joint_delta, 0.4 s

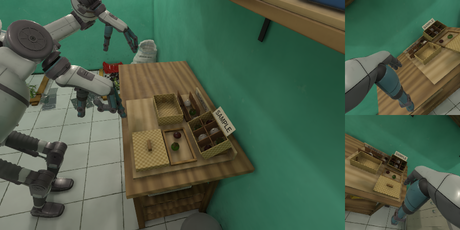R joints 136 61 -66 123 -101 97 -121, 651 -235 252, 0 0 -100, 100 -1 0, 77, tips 22 -11 153, 21 119 156, 8 55 93. L joints 139 62 -67 124 81 -97 59, 631 238 265, 0 0 -100, -100 0 0, 119, tips 22 14 152, 30 -130 154, 6 -130 154. Torso joints 279. Base. Camera 826 -681 649, 7 74 -67, 100 -5 6

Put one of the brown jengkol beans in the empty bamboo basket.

R470462477465441488556478t500517501i500487499m500500500
